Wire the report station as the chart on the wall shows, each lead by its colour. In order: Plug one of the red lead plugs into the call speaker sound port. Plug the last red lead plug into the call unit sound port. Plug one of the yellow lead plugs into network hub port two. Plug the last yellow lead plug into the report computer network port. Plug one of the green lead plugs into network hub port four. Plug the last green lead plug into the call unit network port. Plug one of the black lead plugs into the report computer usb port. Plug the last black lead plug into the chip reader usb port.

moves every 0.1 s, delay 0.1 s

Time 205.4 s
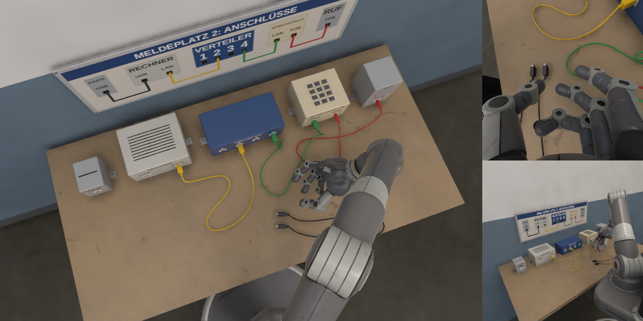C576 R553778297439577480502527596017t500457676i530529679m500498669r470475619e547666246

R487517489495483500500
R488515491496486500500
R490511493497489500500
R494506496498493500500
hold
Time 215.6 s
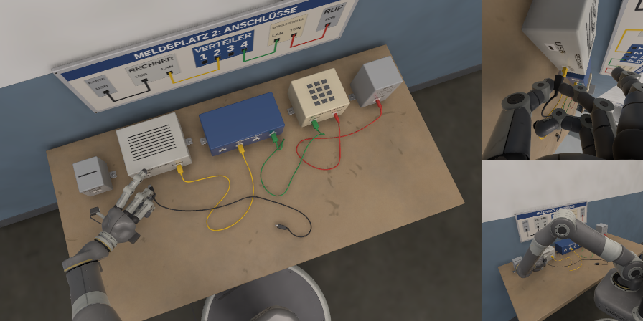C576 R431779293552538577521408532006t500475681i530590676m500503671r470475619e451677201

R494518515501502497500
R498512510
R500504504
R500499500
hold
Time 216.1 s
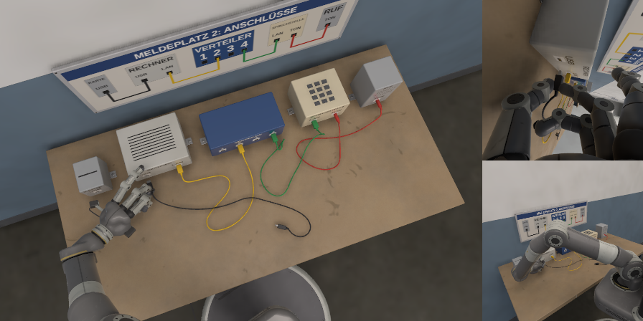C576 R429785298556534575518406530006t500475681i530590676m500504671r470475619e444689205

R500500501
R499501504
R497503508499500498500
R496505509
R496505508499499498500
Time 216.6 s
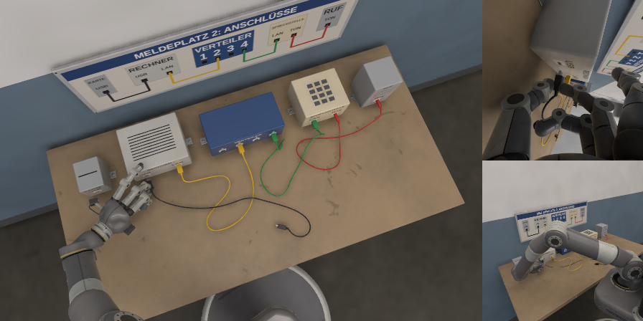C576 R428785300557534575516406531006t500475681i530590676m500504671r470475619e444690206

R497502506
R498500504
R499500503500500499500
R499500503
R499500504501500499500
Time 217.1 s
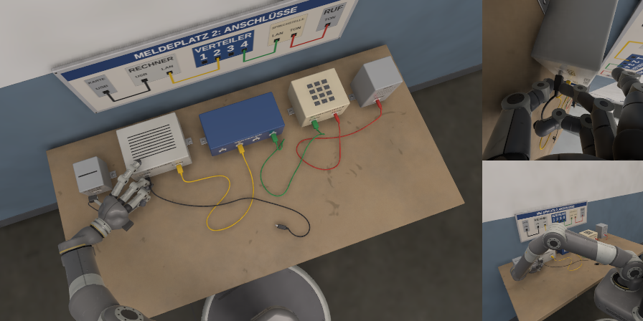C576 R426786302557533575514406531006t500475681i530590676m500504671r470475619e443693208

R500500504502500500500
R500501505504500500500
R501501505504500500500
R501501505503499500500
R501501506
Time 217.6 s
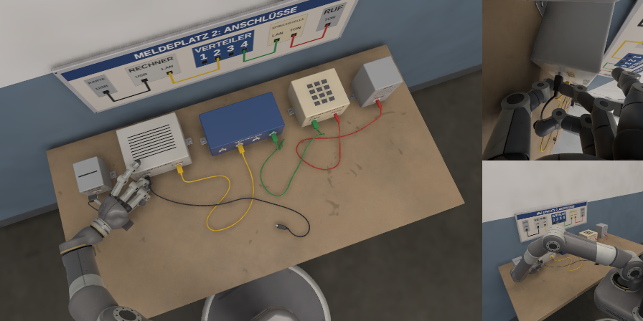C576 R426787303557530576513405528006t500474681i530590676m500503671r470475619e441696208

R501500505501500500500
hold
hold
Rt500501500i500501501m500512504
Rt500501500m500513505
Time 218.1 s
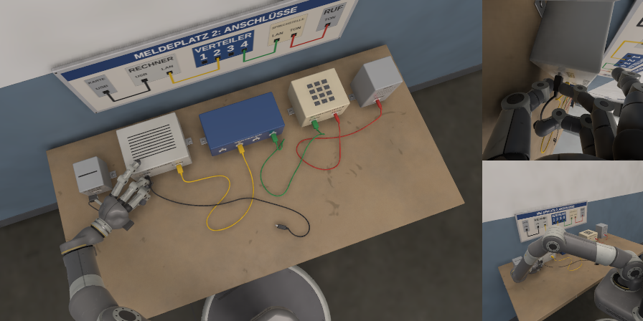C576 R426787303557529577513405527006t500474681i530590676m500503670r470475619e441696207

Rt500501500i500501501m500514506
Rt500499500i500503499m500513504
R499500500t500500499i500505499m500511502
Rt500501500m500509500
Rt500501500i500503499m500506500
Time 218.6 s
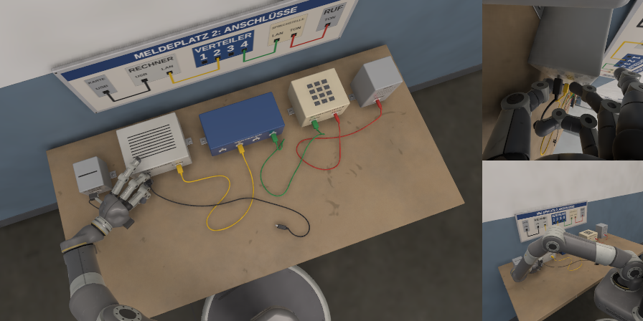C576 R426787305557529577513404526026t500474681i530595676m500523677r470475619e441696208

hold
hold
hold
hold
hold
R501502499500500508500
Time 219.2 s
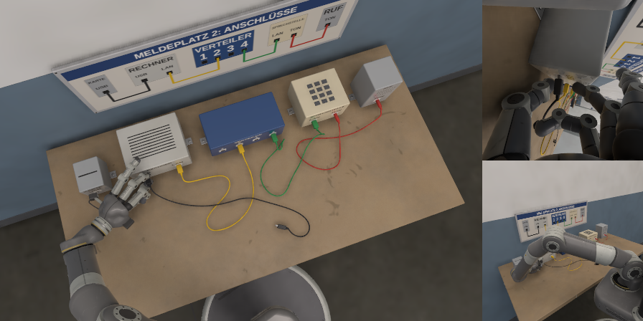C576 R426787305557529577513404526029t500475681i530597675m500527677r470475619e441697208

R501503498499500515500
R502503498499500518500t500499500
R502503498499500519500
R502501497499499519500m500500501
R502499496499499519500
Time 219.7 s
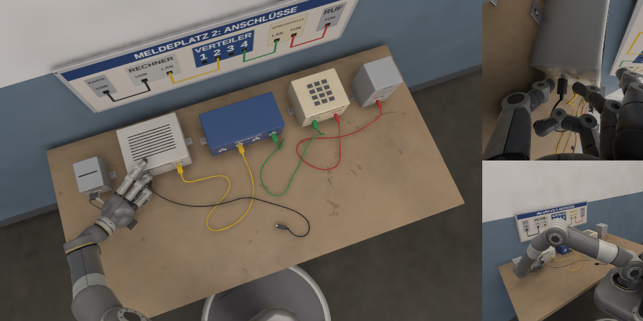C576 R426789304548543576537411527029t500475681i530597675m500527677r470475619e446687208

R503499495499500519500m500499501
R503500495498500519500
R503499496498499519500
R503498496499499519500
R503499496499500519500
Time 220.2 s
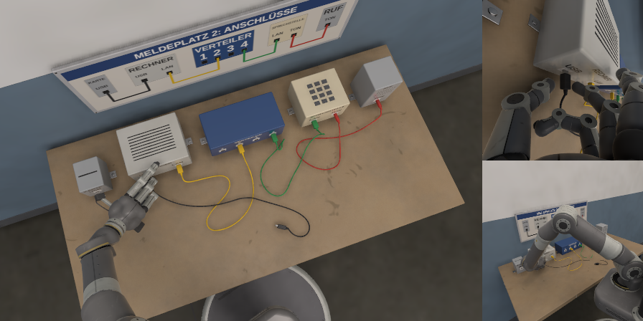C576 R427789302530558576563428530029t500474681i530597675m500527678r470475619e456673206

R503499496499500519500
R503498496499499519500
R503498496499499518500
R504499497499499517500e507490488
R504500498499499515500e503494487
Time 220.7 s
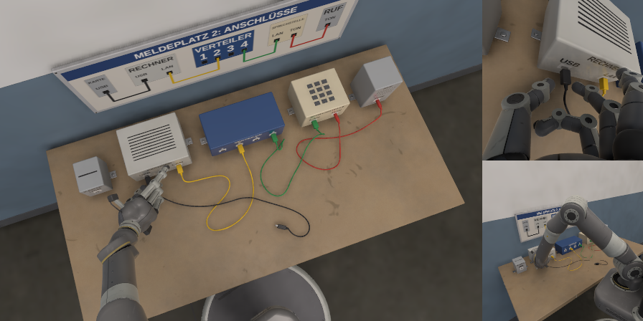C576 R428788299505566575585458531029t500474681i530597675m500526678r470475619e463664202

R504500498499500514500e508493497
R504500499499500514500e518490513
R504499501499500515500e524488522
R504499500499499516500
R503499499499499517500
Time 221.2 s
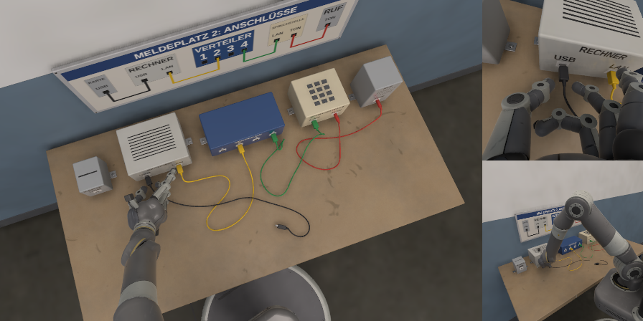C576 R430788299486567573593484532029t500474681i530597675m500526678r470475619e470659204

R502499499499499512500
hold
hold
R499500500500500501500
R501500501
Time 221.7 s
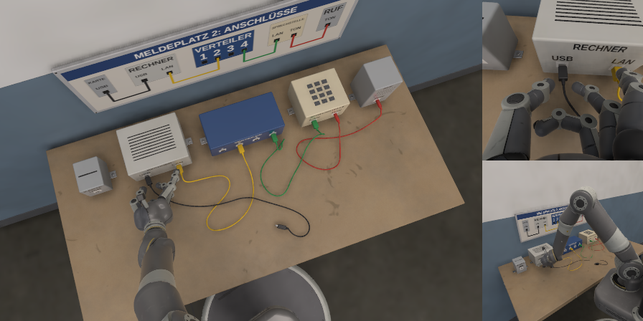C576 R431788298475564572594500533029t500474681i530597675m500526678r470475619e477657211

R501500501
hold
R501500501
R503500501500500499500
hold
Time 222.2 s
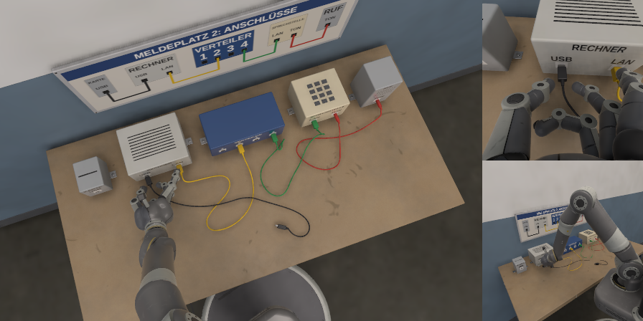C576 R431788298474564572594501533029t500474681i530597675m500526678r470475619e478657211

hold
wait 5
Rt500509495m500493502
hold
Rm500493501
Rm500490499
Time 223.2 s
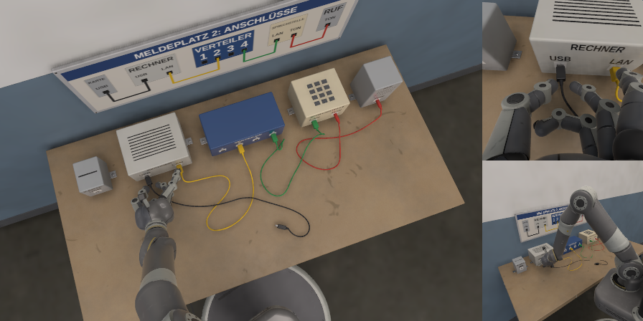C576 R431788299475564572594500533017t500481677i530597675m500521680r470475619e478657211

Rm500490498
hold
hold
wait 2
R499500501
R497500503
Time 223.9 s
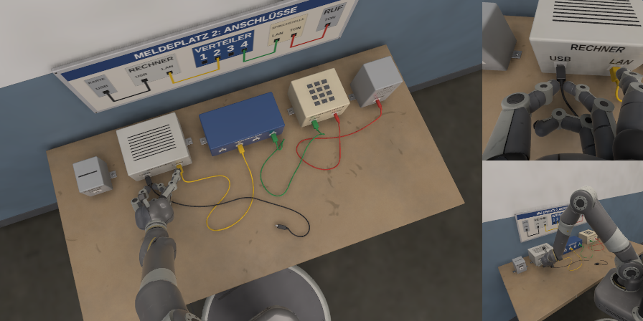C576 R431788299475564572594500533005t500483676i530597675m500511678r470475619e478657211

R497500503
R497500503t500501499
R498500505
R498500506t500500499m500499501
R498499507
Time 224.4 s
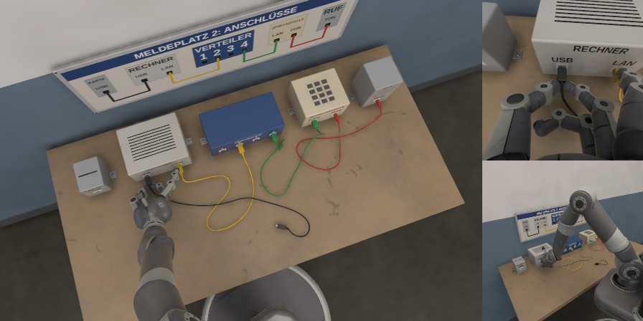C576 R430789299475565572594500533004t500484675i530597675m500511678r470475619e477657212

R498499508t500499501m500498501
R497499508m500498501
R497499509t500499502
R497499510
R497500509t500501500m500501499
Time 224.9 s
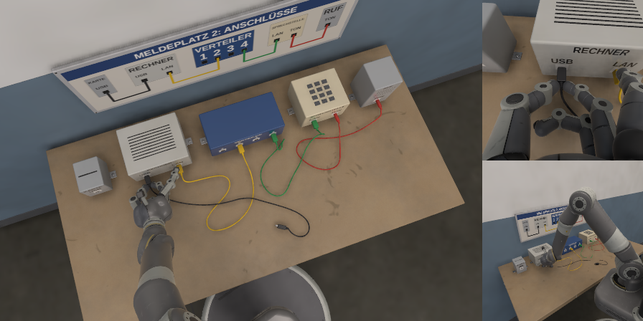C576 R430788300475565572594500533004t500483676i530597675m500510679r470475619e477658212

Rt500502499m500502498
Rt500503499m500503498
Rt500502499
Rm500500501
R500499507t500500501m500497502
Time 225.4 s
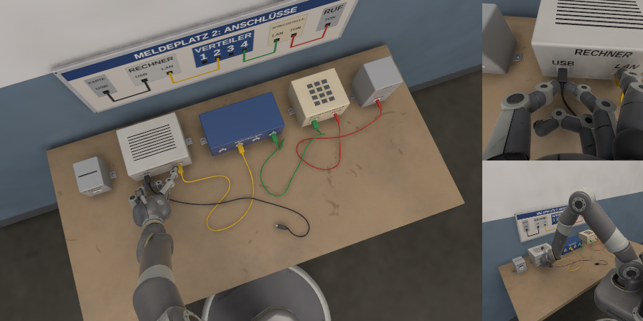C576 R429789301474565572594500534005t500484675i530597675m500513676r470475619e477658212

R502498503
R503498498
R503496494t500501500m500499500
R504492489t500501499
R505484486t500502498
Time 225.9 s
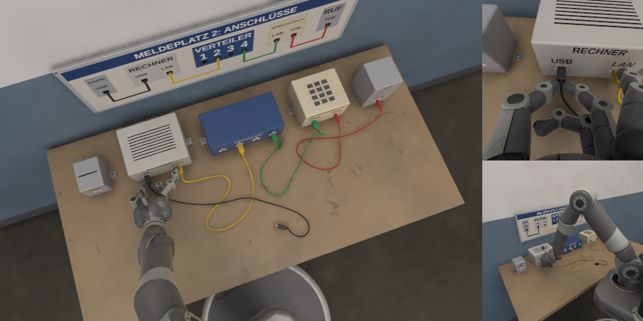C576 R431787299475565572594500533004t500483676i530597675m500510678r470475619e478657211

R505479485t500501499
R504479488t500499500
R503483490t500499501
R502490494500500500500
hold
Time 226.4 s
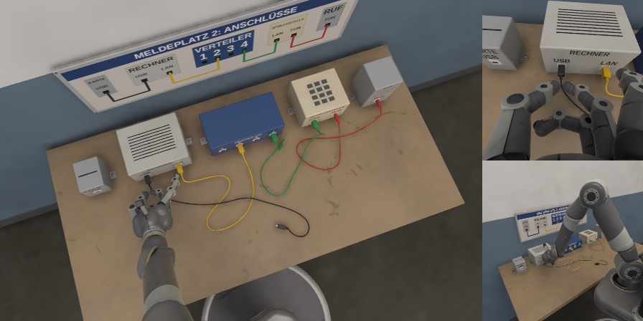C576 R433778293474564572594500533003t500484675i530597675m500510678r470475619e485650203

hold
hold
Rt500488500i500492503m500492496
Rt500486500i500494502
Rt500485500i500484506m500493496
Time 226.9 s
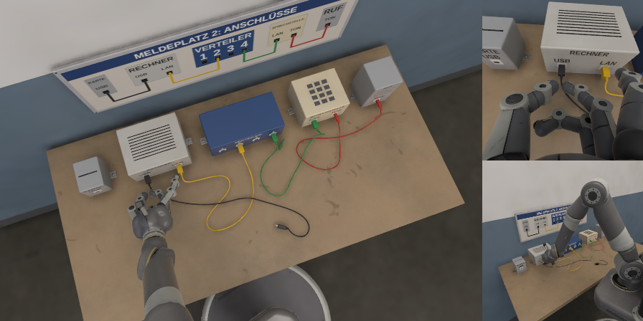C576 R433777292474564572594500533004t500479676i530593677m500506676r470475619e486650202

Rt500484500i500484505m500496496
R501500501t500486500i500483505m500497496
Ri500483504m500497496
R500500500i500483503m500497497
Ri500483502
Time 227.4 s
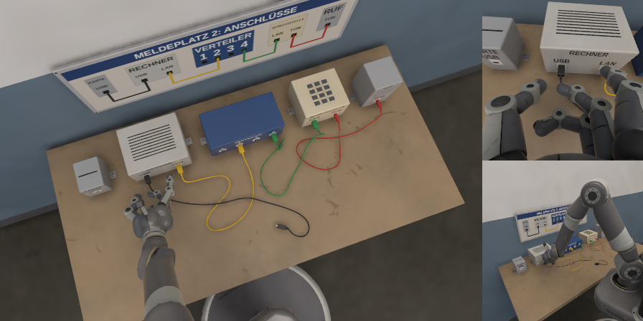C576 R433777292474564572594500533017t500459676i530570684m500499670r470475619e486650202

Ri500483502
Ri500484501
Ri500487500
Ri500492499
R501500500i500494499
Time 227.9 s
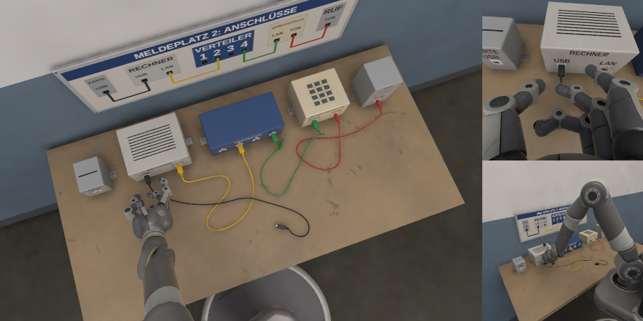C576 R433777292474564572594500533017t500458676i530547686m500498669r470475619e486650202

R508499499498498497500i500495498
R517498498496495495500i500495498
R527497497494493493500i500495498
R535497497493491490500i500495498
R539497497492489489500i500495498
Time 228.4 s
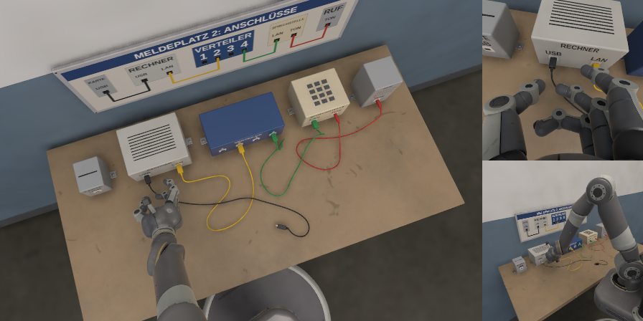C576 R442777291475571566591494541016t500458676i530538683m500498669r470475619e492647201

R541497496491488490500i500495498
R535498497492490493500i500495498
R527499498493492495500i500495498
R523500499494494496500i500496498
R522500499494494497500
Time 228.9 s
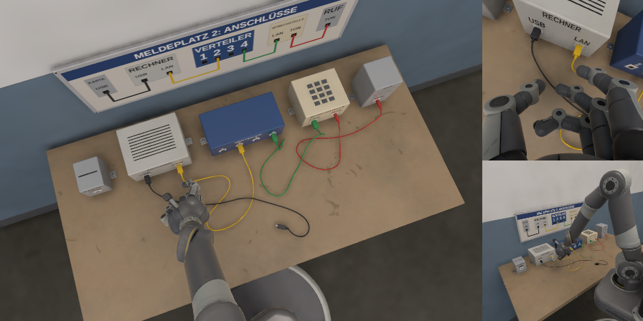C576 R460776289475582551580488559016t500458676i530530679m500498669r470475619e506642199

R523500498494494497500i500499499
R525500499494493498500
R524500498494493498500
R526500498494492498500
R531500497494490497500
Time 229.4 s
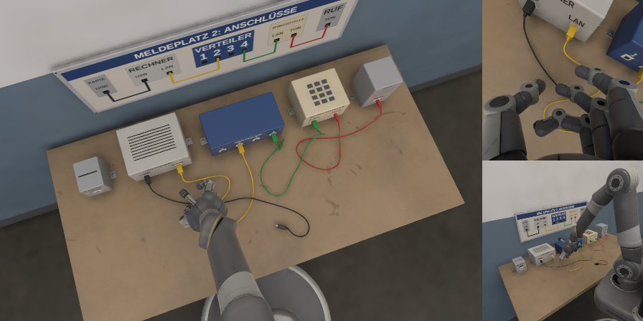C576 R473776288473588539571491569016t500458676i530529678m500498669r470475619e515641200

R540502497492487496500
R546503496490485496500
R548503496490484497500
R548504496490484498500
R548505497489484499500
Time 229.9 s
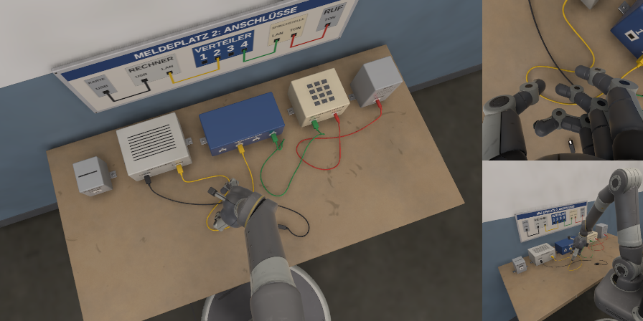C576 R496776285471594518550499587016t500458676i530529678m500498669r470475619e520641203

R548507497488484501500
R548507497489484503500
R549508496489485504500
R549509496489486506500
R547510497490487509500
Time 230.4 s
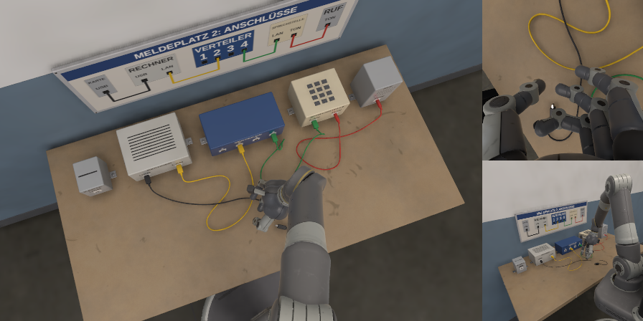C576 R522780283465593489522519596016t500458676i530529678m500498669r470475619e525646219

R545510497491489512500
R542510496494492514500
R539510496496494515500
R532508496497496514500
R524506497498497512500
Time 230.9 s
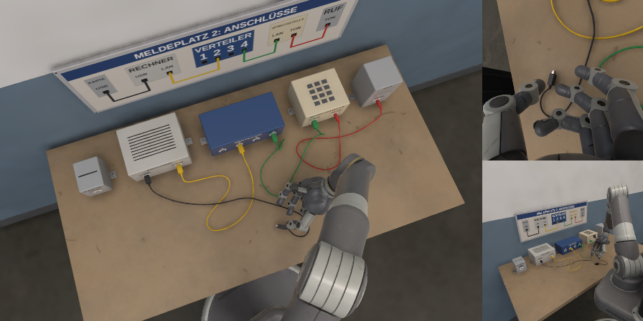C576 R545785281447580471499533594016t500458676i530529678m500498669r470475619e541659239

R514504498499498507500
hold
R500500500
R500500500499500500500
hold
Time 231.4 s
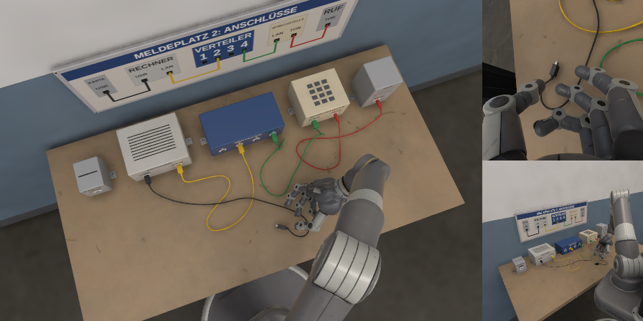C576 R549786280441574469494534594016t500458676i530529678m500498669r470475619e549665244

R500500500
hold
R499500500
hold
R499500500
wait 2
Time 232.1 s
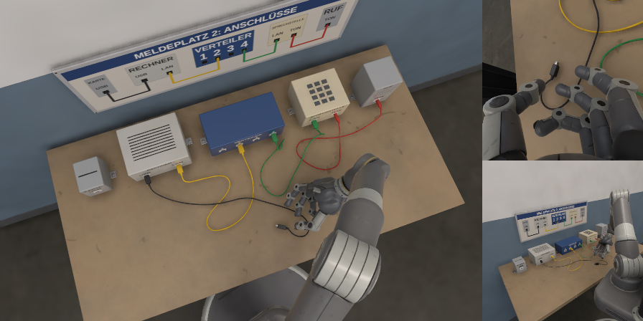C576 R549786280441574468494535593016t500458676i530529678m500498669r470475619e550666244

R498501499
R491508495500501500500
R483515490500502500500
R479518487501503500500
R480519488501503500500
R487517492
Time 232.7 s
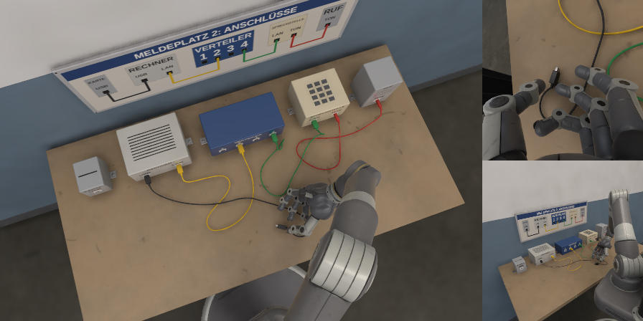C576 R543791276440574470496535594016t500458676i530529678m500498669r470475619e548665244

R495514497500501500500
R500507499
R500502499
Ri500502501m500501501
Rm500502501
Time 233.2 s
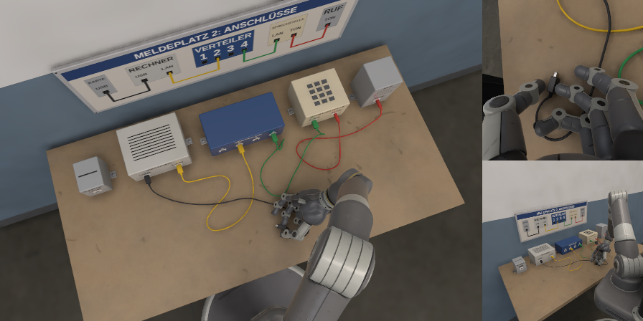C576 R540797274439574472498534594016t500458676i530528678m500497668r470475619e548667246

Rt500513500i500504501
Rt500513502i500505502m500503502
Rt500513502m500504502
Rt500512502i500506502
Rt500514501m500503502
Rt500516499m500502502
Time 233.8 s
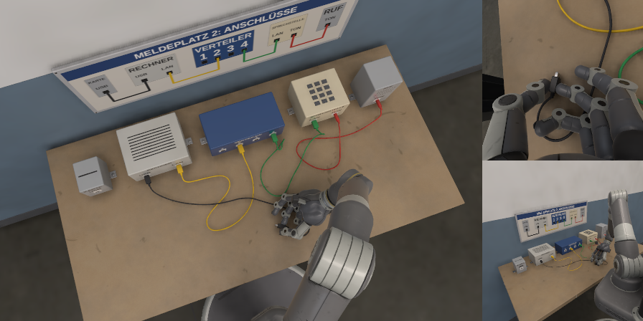C576 R540797274439574472498534594008t500468679i530529678m500499669r470475619e548666246

Rt500516498i500505501m500500501
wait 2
Ri500497498m500495498
Ri500495498m500492497
Ri500494498m500489496
Ri500499500
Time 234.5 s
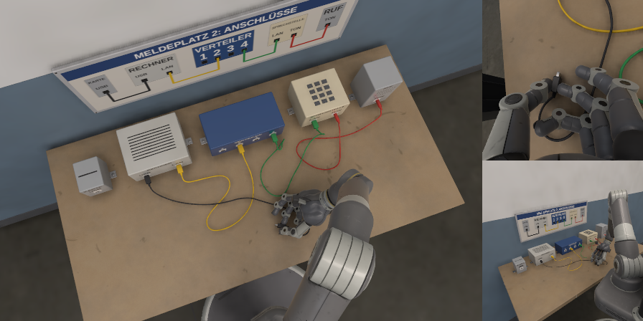C576 R540797274439574471498535594006t500472681i530528678m500501670r470475619e548666246

R499501501i500502501m500489495
R499493500m500488493
R500483498
R502475494
R503474493
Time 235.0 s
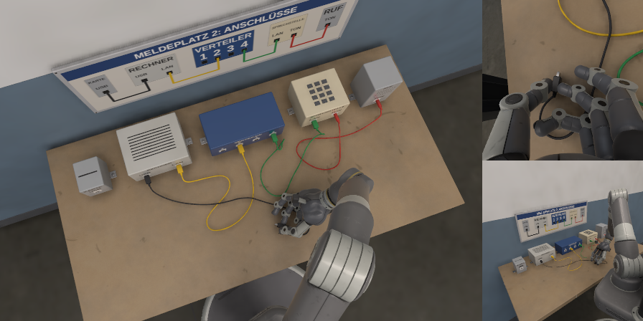C576 R540793274439574471498535594006t500472681i530528678m500501671r470475619e547664244

R502484496
hold
hold
hold
Ri500511500m500496497
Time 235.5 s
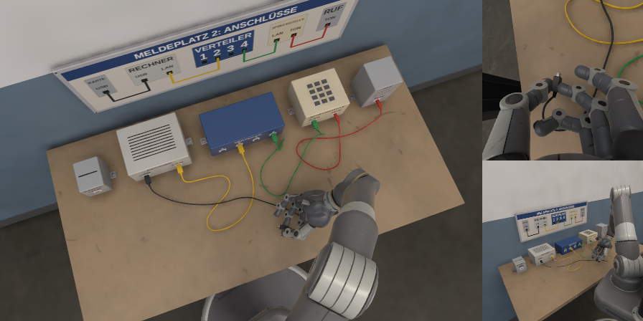C576 R541786272439574472498535594006t500472681i530528678m500501671r470475619e546660239

Ri500516502m500493495
Ri500516502m500490494
Ri500516501m500487492
Ri500516500
Ri500516500
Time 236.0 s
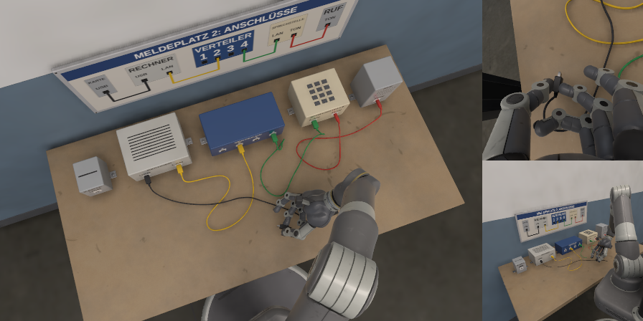C576 R541786272439574471498535594006t500474681i530546680m500503671r470475619e546660239

Ri500516499
Ri500516498
Ri500516498
Ri500512498
hold
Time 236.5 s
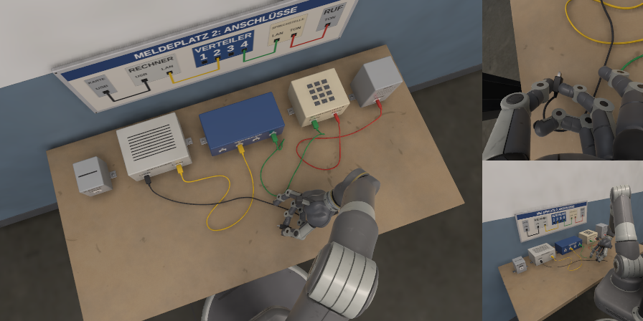C576 R541786272439574471498535594006t500474681i530571679m500503670r470475619e546660239

hold
hold
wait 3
R491495501502502498500
R481491503505505497500
R471486504507507496500
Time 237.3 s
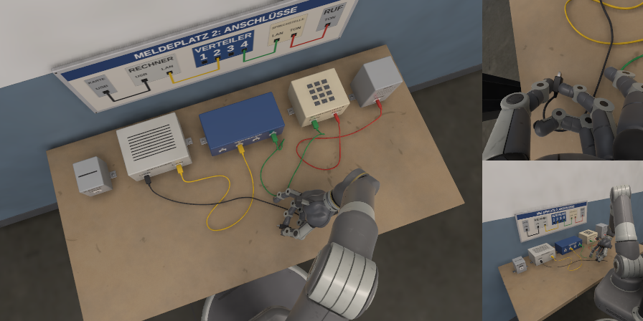C576 R539786272440575473500534594006t500474681i530577677m500503670r470475619e545659237

R465484506508508495500
R459481508510510494500
R453480508511511493500
R451479508512510493500
R450480508512509494500
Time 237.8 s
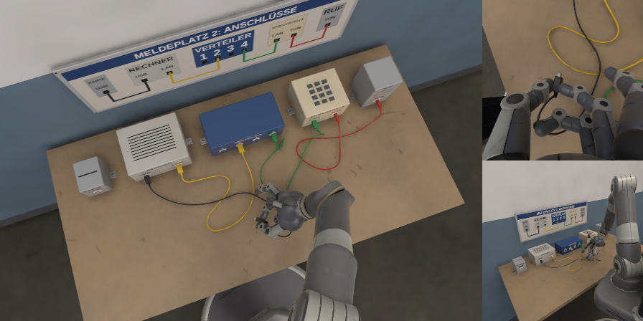C576 R519777276445583496518517597006t500474681i530577677m500503670r470475619e532646218

R450482508511509496500
R450483508511508497500
R449484507511506497500
R448486506511505498500
R447489505512505499500
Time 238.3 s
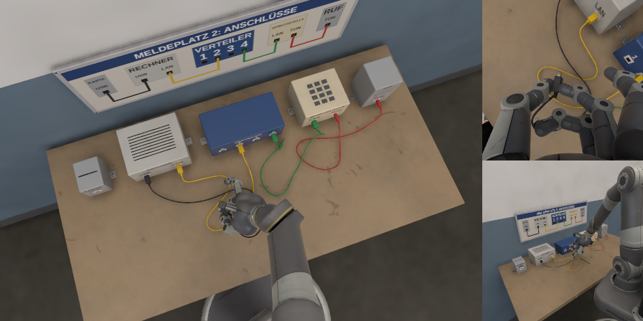C576 R491767281454586521533495594006t500474681i530577677m500503670r470475619e525639195

R447491505512504499500
R447493504511504499500
R449494503511504499500
R466497501508502499500
R484498500504501499500
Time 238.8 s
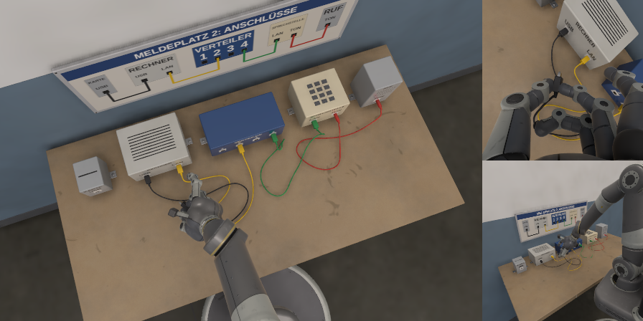C576 R463763283459581542540475588006t500474681i530577677m500503670r470475619e522639190

R493498501
R494498501501500500500
R494499501501500500500
R494500500501500500500
R495500500501501499500
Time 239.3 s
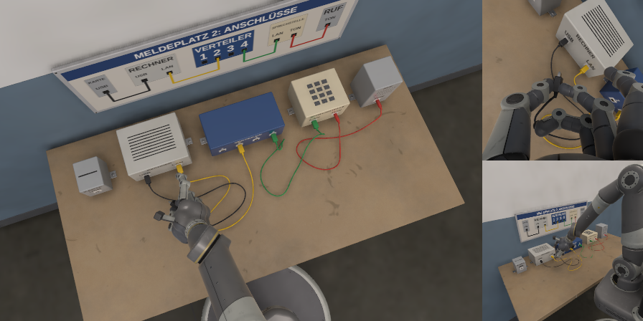C576 R457762283460579546541471586006t500474681i530577677m500503670r470475619e521639190

R495500500501501499500
R494500500501500500500
R494501500501501500500
R495501500501501499500
R495500500502501499500
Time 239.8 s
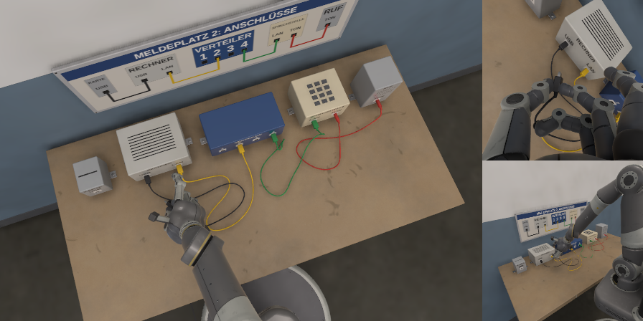C576 R454763283461579548542469585006t500474681i530577677m500503670r470475619e520639191

R495499501
R495500500
R495500500501500500500e494500499
R494500500e493500499
R492499500502501499500e491500498
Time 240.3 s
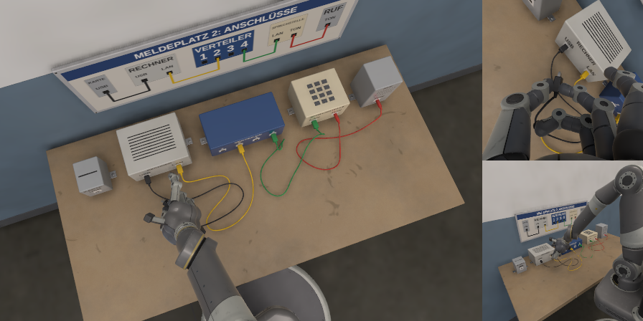C576 R452763284462578550543467584006t500474681i530577677m500503670r470475619e519639192

R492500500e490500498
R492500500502501499500e490500497
R491499500502501499500e489501497
R489500500503501498500e486501496
R487500499503502498500e483502495
